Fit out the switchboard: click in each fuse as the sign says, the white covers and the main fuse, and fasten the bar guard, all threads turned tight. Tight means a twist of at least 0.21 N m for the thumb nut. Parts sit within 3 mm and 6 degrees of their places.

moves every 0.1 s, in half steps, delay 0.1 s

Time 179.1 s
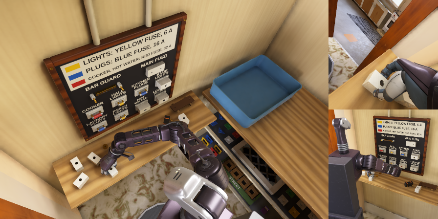C556 R455771334500600500428500430029t513514605i520555605m507555606r492534548l482534544e535719362

R502470500499502504500
R511454508498506512500
R519446518498510522500
R533444531497516534500
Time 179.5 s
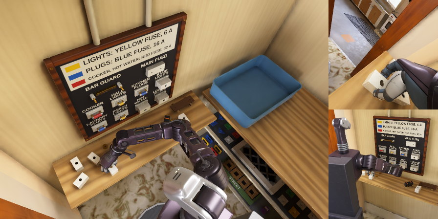C556 R456764335494600499426495432029t513514605i520555605m507555606r492535548l482535543e538718364

R543446541496522544500
R550448548496526550500
R551450551498528555500
R553450551499530555500
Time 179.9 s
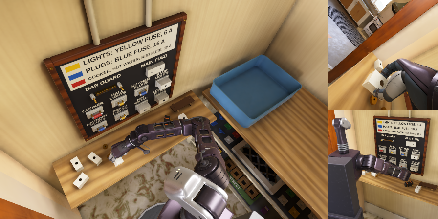C556 R464753345463593501422469445029t513514605i520555605m507555606r492535548l482535543e559715367

R551452553501530555500
R550452555504532554500t505540484r500501499
R550450557504534554500
R548448556504534552500e572492467
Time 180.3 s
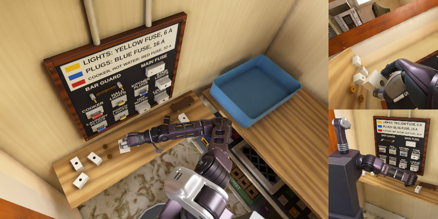C556 R474742357432572514429441461029t513514605i520555605m507555606r492536547l482535543e582710364

R546448558505536550500e555494470
R545450560505540550500e545500470
R545450560503544547500e534506470
R545450560501546545500e526516470
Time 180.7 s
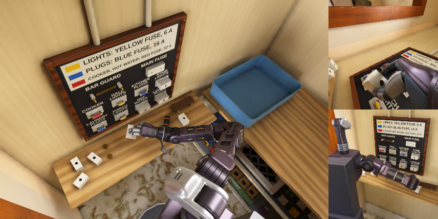C556 R483730369417544535447419476029t514514605i519555605m507555605r492536547l482535543e594708358

R543450559501546545500
R541452559499544545500
R542452557495546546500
R540454555493546546500
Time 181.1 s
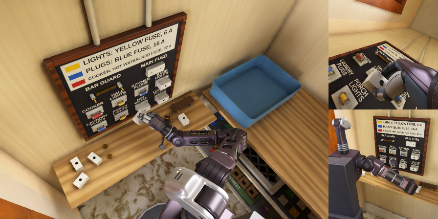C556 R493718382422518560470405489029t515514605i519555605m507555605r492536547l482535543e598713352

R538456554492546543500
R527462550493538535500
R514472542493528527500
R502486529497516516500
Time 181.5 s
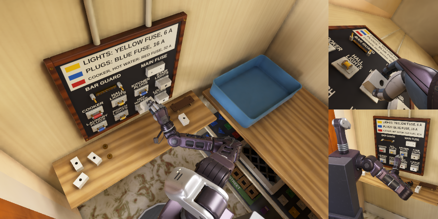C556 R500709394440502580495400499029t515514605i519555605m507555605r492536547l482535543e595724345

R495494515
R495500507500502500500
hold
R498500498t502540484i498481493
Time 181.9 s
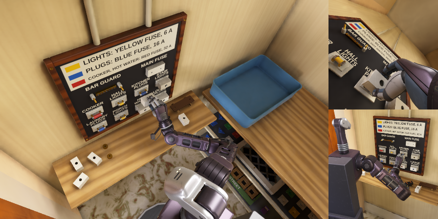C556 R500708397444500583500400501029t515514605i519555605m507555605r492536547l482535543e591728345

hold
hold
hold
hold
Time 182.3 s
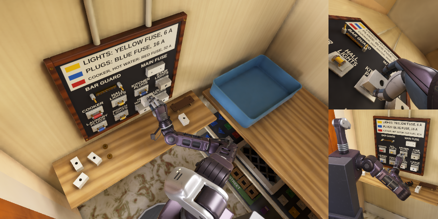C556 R500708397444501583500400501029t513514605i521555605m507555606r492536547l482535543e591728344

R495496503
R491494506500502498500
R486494511
R485494515500504498500
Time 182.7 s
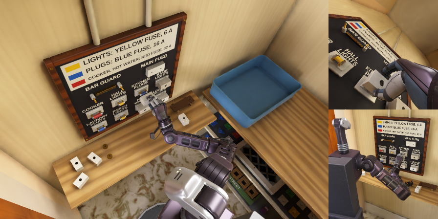C556 R499707398444501583499400501029t513514605i521555605m507555606r492536547l482535543e590728345

R484496517
R484498517
R484498517
R486498518
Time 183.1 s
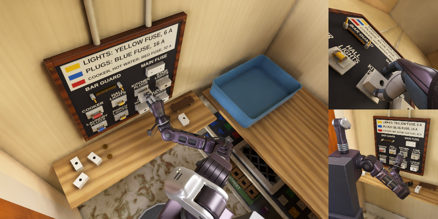C556 R496707402446501584499400500029t513514605i521555605m507555606r492536547l482535543e586729346

R486500518
R486500518
R484500517
R481500523498500498500
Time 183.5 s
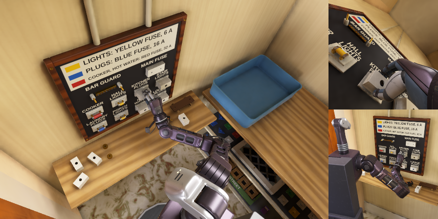C556 R495706405446501584499400500029t513514605i520555605m507555605r492536547l482535543e583730348

R481502525t505540484e485494515
R480504529t504541484i497482493m498482491
hold
hold
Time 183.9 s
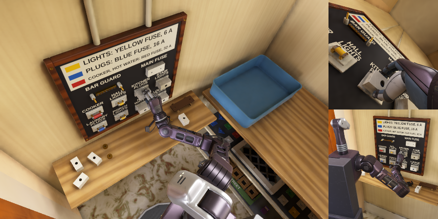C556 R494706406445501584498400501029t513512604i520553604m508553604r492536547l482535543e581729349

hold
hold
R488506512t501523495i498491497m497491497
R493506505t501500500i500499500m500499500
R498504498t500498500i500502500m501502500
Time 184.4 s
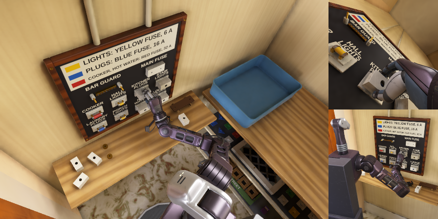C556 R494706406445502584498400501029t513511604i520553604m508553604r492536547l482535543e581729349

R504504491t501496500i500504500m502503500
R508502481t500492499i500512500m501512500r500500501l500500501
R512502472t500483500i501526500m499526500r500497503l501498502
R508504461501494496500t499480498i501534498m499535499r500498505l501498504
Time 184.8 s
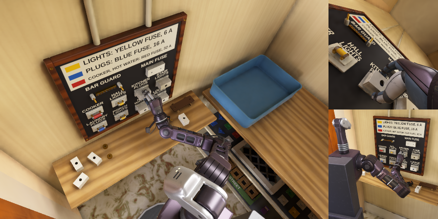C556 R495707404445502584498400501044t514506604i521562605m510562604r492536547l482535543e584729348

R497510453502488492500t499486498i500523498m497524500r500499503l500499503
R474520446501480486500t500494499i498509499m496511500r500500502l500500502
R448530441500472480500r500501503l500501503
R427538435501464474500
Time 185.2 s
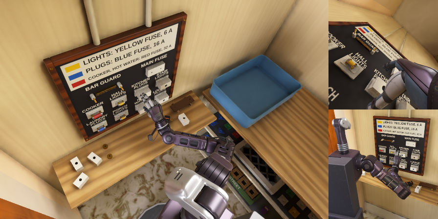C556 R492710394437506578490400500081t513489603i520590604m507590605r492534551l482533547e588728347

R413544432502458468500
R408544429501454465500r500500502l500500501e470490529
R406544427501452464500
R409542425503452464500
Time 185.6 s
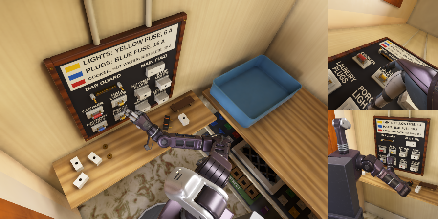C556 R474719379420522556469405493081t513489603i520589604m505590605r492535554l482534549e584727350

R409542423505450464500r500499501
R413540422505450464500l501499501
R418538421505452462500e431512511
R430532429507458465500e432534485
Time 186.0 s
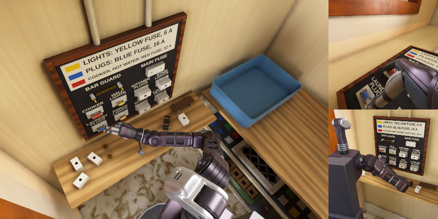C556 R456729363414542529451416477081t513489603i520589604m505590605r492534556l482533550e573728355

R443526438508464469500e436530483
R449530447508470469500e437510500
R445532438511466465500
R440538431514464460500
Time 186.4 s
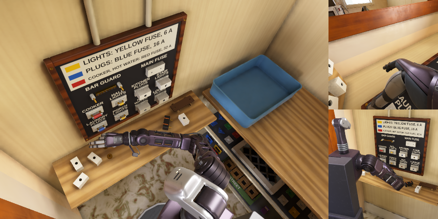C556 R444736350420560510442430458081t513489603i520589604m505590605r492534556l483533550e559732353

R440542429517464456500
R442544430519464455500
R448546433521466453500
R452550434525468454500
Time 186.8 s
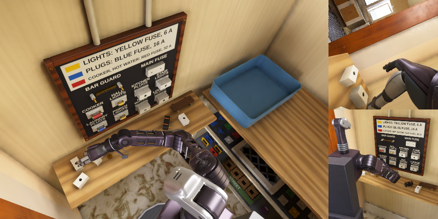C556 R432746335441581501438456435081t513489603i520589604m505590605r492534556l483533550e539729356

R455552436528472452500
R459554439527474454500
R469550451524480462500
R478544465518486473500
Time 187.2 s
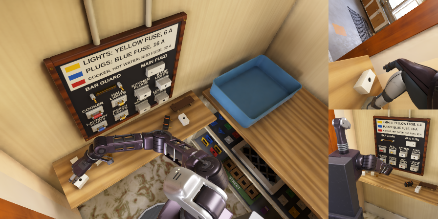C556 R424758323470595509444490418081t513489603i520589604m505590605r492534556l483533550e516721351

R491530482511492486500
R499518494
R502508498
R500502498
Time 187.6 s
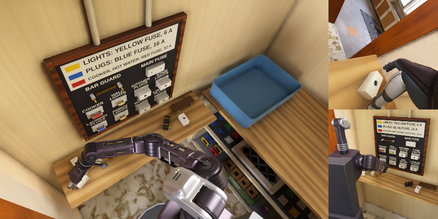C556 R422764321479597514448501415081t513489603i520589604m505590605r492534556l483533550e507719346

hold
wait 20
R501506496t499510501i500493501m500495500
R501512496
R503518496i500494500m500494500
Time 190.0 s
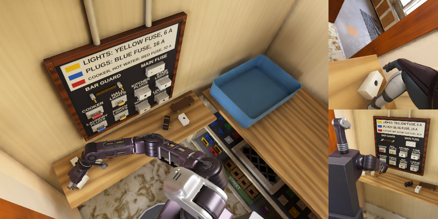C556 R422764320478597514447500415081t513491603i519587605m505589605r492534556l483533550e507719345

R501522496500500502500t500506500i500496500m500494500
R501522496t500507500i500495500m500494500
R498518498t500507500i500494500m500495500
R498512500t500507500m500495500
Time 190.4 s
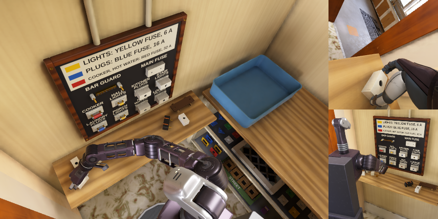C556 R422769320478597513448500415067t512501604i519579605m505581605r492534556l483533550e507721344

R498508500t500502500i501500500m500495500
Rm500495500
Rt501508500i500495500m500497500
Rt502524498i499487500m500490499r500500498l500500498
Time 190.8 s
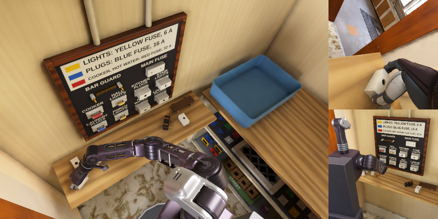C556 R422770320478597513447500415061t512504604i520578605m505577605r492534556l483533550e507721343

Rt503538492i499481499m500484498
Rt503542490i499479499m500481497r500500497
Rt504541489i498477498m499479497l501500498
Rt504541489i498477498r500500498
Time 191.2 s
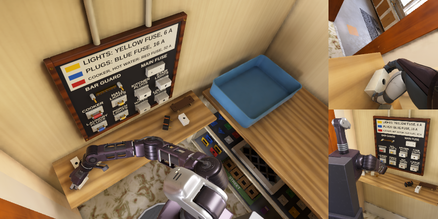C556 R422770320478597513447500415057t512507604i521576605m506576605r492534553l482533548e507721343

Rr500500498l501500498
Rm500479496r500500498l500500498
hold
Rr500500498l500500498
R500494500
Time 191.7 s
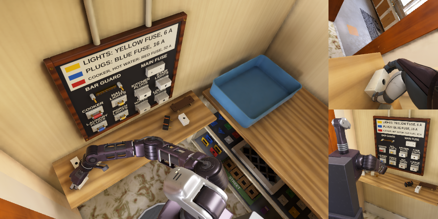C556 R422770320478597513447500415057t512507604i520576605m505576605r492533551l483533545e507721343

R500484500r500500498
R504464503503502505500
R511448508510504510500
R519438518519506518500r499501499l500501499
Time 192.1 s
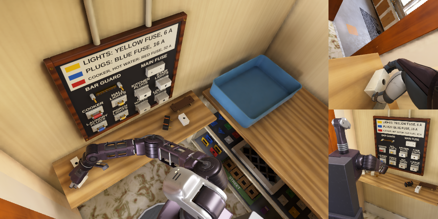C556 R422766321476596515447500415057t512507605i520576605m506576605r492533549l483533544e508721345

R527434528526508525500
R536432536532508535500
R541432539537510540500
R541434541539512540500
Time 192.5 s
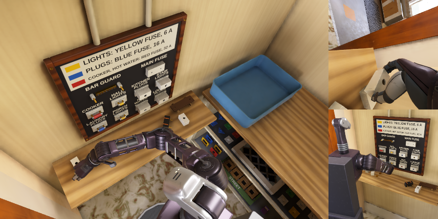C556 R428752329459584535441505419057t512507605i520576605m506576605r491534548l482534543e518720354

R541434543539512540500r500501499l500501500
R540436545539512540500
R540436545541512541500
R538436544541512543500
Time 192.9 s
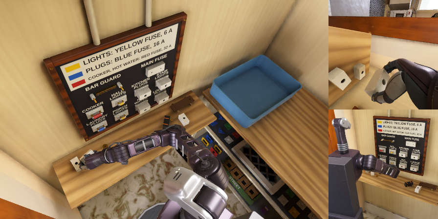C556 R436738339443556559432508427057t512506605i520576605m506576605r492535548l482535543e532722359

R536436546541512543500
R536436546541512541500
R538438546541512541500
R537438548541512541500
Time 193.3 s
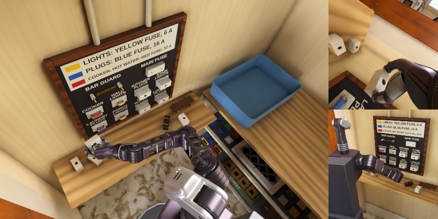C556 R444723349437519575424507435057t512506605i520576605m506576605r492535548l482535543e545725360

R535438550543512543500
R528446544537512538500
R517460538527508528500
R504476529515506515500
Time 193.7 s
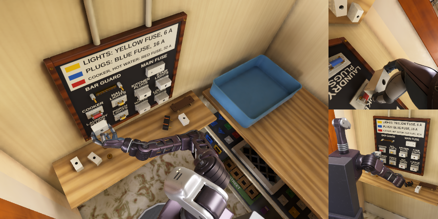C556 R451710359443481580418501442057t512506605i520576605m506576605r492535548l482535543e556729357

R496490520
R494498509
R495500503502500500500
hold
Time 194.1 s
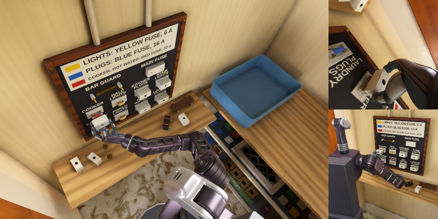C556 R451708363446475580417500444057t512506605i520576605m506576605r492535548l482535543e557730356

hold
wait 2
R496498501500500502500
R495500507502500502500
R491500513502500502500
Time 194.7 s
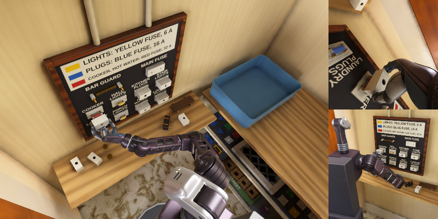C556 R450708364446474580417500444057t512506605i520576605m506576605r492535548l482535543e557730355

R488500518503500505500
R486498518
R486502518
R486500518
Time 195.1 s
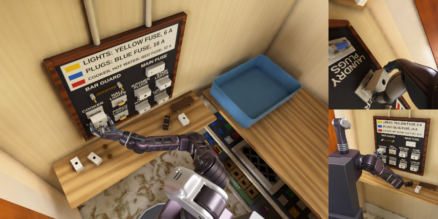C556 R448708368446472579417499444057t512506605i520576605m506576605r492535548l482535543e556731355

R486498518
R486498518
R487500516
R486498518
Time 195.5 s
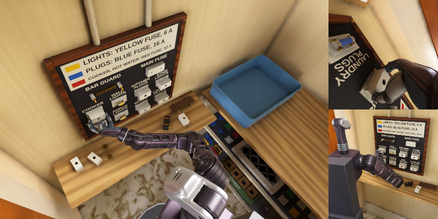C556 R445708371446472579417499444057t512506604i520576605m506576605r492535548l482535543e554731355

R483498523
R482498527
R482498529
R482498529
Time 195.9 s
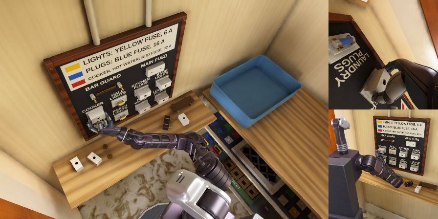C556 R445708372446471579418499443057t512506604i520575605m506575604r492535548l482535543e552731355

hold
hold
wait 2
R491498517t502523497i499489500m500490499
R497498507t501500500i500499500m500499500
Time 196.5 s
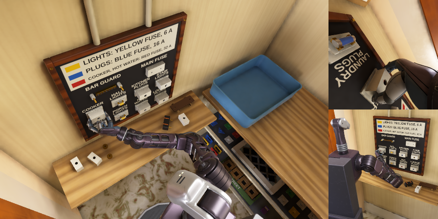C556 R444708372445471579418499443057t511505604i520575605m505575604r492535548l482535543e552731355

R500498500t500498500i500502500m500502500
R505498493t500496500i500504500m500504500
R511498484t501488499i500509500m500509500r500500501l500500501
R517500477500500500500t501483497i500514498m500515500l500499503
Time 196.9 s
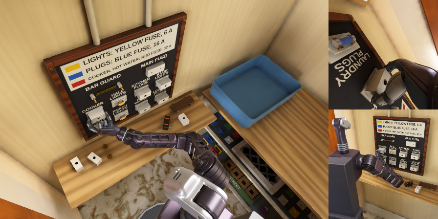C556 R445708372446472579417499444063t511502604i520577605m505578604r492535548l482535543e553731355

R530506473494502501500t501488499i500510499m500511501r500499505l500499502
R543514478487508504500m500505501r500499504l500499505e534516482
R558526493478514508500t501501501e547524468
R569538511471518511500i500499501r500500502
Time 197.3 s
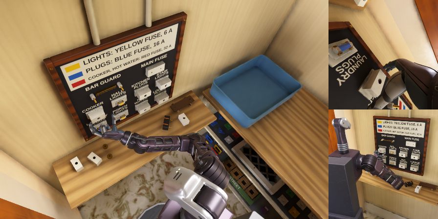C556 R451710368448475582416495446081t512487602i520590604m505591605r492534551l482534546e558733353

R580548528463524513500r500500502l501500502
R588554538455530514500
R592556542450534515500r500500502
R591554544450536515500
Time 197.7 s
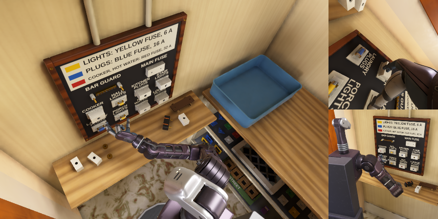C556 R468720373464494593410476464081t513489603i520588605m505590605r492534554l482533550e570738343

R591552544451536513500
R589550544451536513500r500500501
R587548544451536513500e539494479
R588544542449538510500
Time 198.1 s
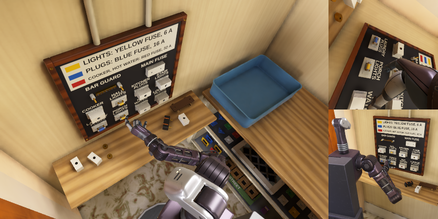C556 R488732383486525596408460498081t513489603i520588605m505590605r492534555l482533550e581740334

R586540541449536508500
R586540541449536510500
R588538542449534510500
R590534542447532510500
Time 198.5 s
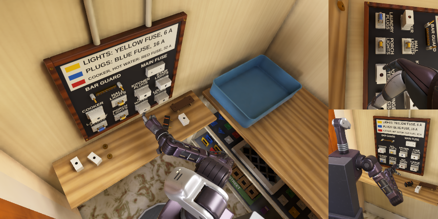C556 R507742391506558581416459535081t513489603i520588605m505590605r492534556l482533550e588737332

R591534544447530512500
R591534546446528514500
R594534549446526516500
R596534551446524518500
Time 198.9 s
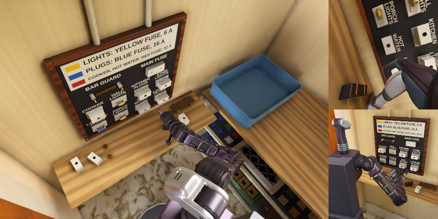C556 R526750400514585551430471566081t513489603i520588605m505590605r492534556l482533550e597730334

R596534551448522518500
R594534551447520520500
R577534542458516518500
R553530531471512513500
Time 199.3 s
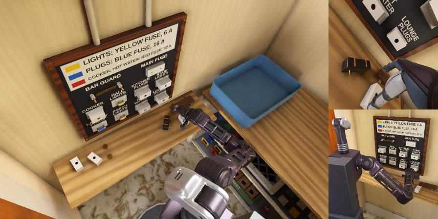C556 R547758409506599514445492583081t513489603i520588605m505590605r492534556l482533550e606719338

R526526513484506507500
R507518503
R498510498
hold
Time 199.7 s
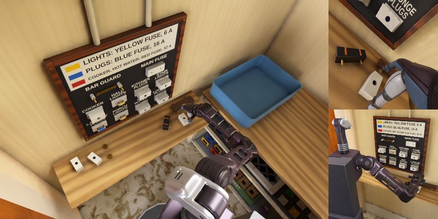C556 R554763413500600500449500586081t513489603i520588605m505590605r492534556l482533550e606717340

hold
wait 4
R496500499
hold
hold
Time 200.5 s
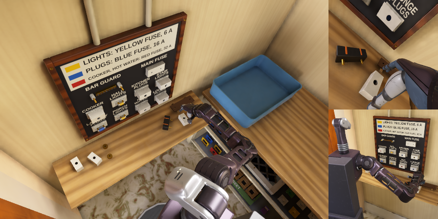C556 R553764413500600500449500586081t513489603i520588605m505590605r492534556l482533550e606717340

hold
R496504499t500505501i500495500m500495500
R494510497i500495500
R493516497i500496500m500495500
R493520497500500498500t500507500i501501499m500495500
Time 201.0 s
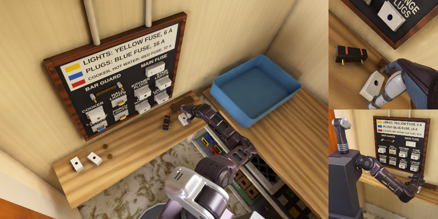C556 R553765413500600500449500586079t513493604i519582606m505586605r492534556l482533550e606717340

R494522497i501503498m500495500
R496518497t500506500i501505498m500495500
R498514498t500506500i500508498m500495500
R498508500t500506500m500495500
